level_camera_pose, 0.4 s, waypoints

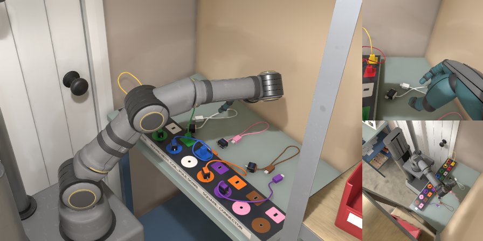R 121 847 1073, -50 86 7, 4 -6 100, 20, tips 12 16 104, 13 62 105, 6 36 62. Base. Camera 1838, 1 65 76, 100 -1 0
R530712518450586507504494600020t500500500i500500500m500500500 B500500500

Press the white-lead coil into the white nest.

R533724531425566508507497600021
